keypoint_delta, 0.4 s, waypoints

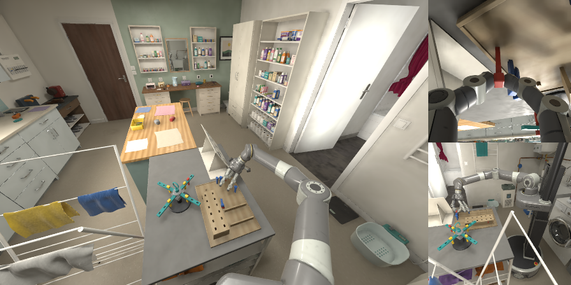R 92 799 708, -50 86 6, -23 -6 -97, 7, tips 0 -17 175, 30 119 162, 0 13 177, -30 120 161. Base. Camera 1738, 0 58 81, 100 0 0

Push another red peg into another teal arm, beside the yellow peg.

R498481496498500494501501508t500528485i500487509m500457472r500487508 B500500500
